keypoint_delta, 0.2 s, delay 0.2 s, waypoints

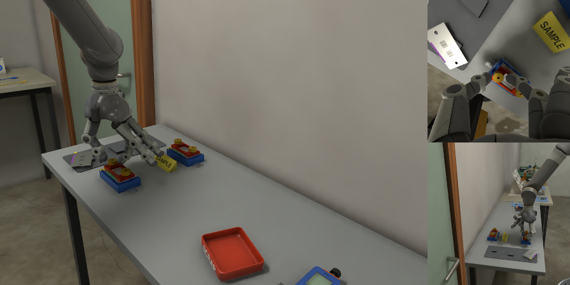R -256 395 769, 0 100 0, 98 0 -18, 29, tips 0 -27 176, 30 122 159, 0 25 178, -30 124 157. Camera 457, 2 41 91, 100 -4 0

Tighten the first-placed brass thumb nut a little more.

R500503499505500500496501501t500500500i500504497m500500500r500499501
